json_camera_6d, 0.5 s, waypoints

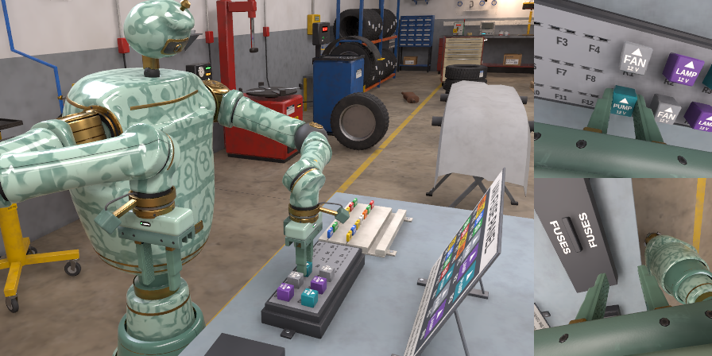R -170 161 772, 2 94 33, -92 -11 37, 40. L 87 202 1103, 3 95 32, -44 30 -85, 27. Base. Camera 618, -3 -95 -32
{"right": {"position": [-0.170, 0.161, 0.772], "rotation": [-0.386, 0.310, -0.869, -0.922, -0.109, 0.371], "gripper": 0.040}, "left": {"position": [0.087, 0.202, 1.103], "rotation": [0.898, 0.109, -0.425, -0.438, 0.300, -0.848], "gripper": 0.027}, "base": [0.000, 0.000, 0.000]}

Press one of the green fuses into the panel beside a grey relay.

{"right": {"position": [-0.170, 0.161, 0.772], "rotation": [-0.386, 0.310, -0.869, -0.922, -0.109, 0.371], "gripper": 0.040}, "left": {"position": [0.088, 0.184, 1.099], "rotation": [0.898, 0.110, -0.425, -0.438, 0.301, -0.847], "gripper": 0.037}, "base": [0.000, 0.000, 0.000]}
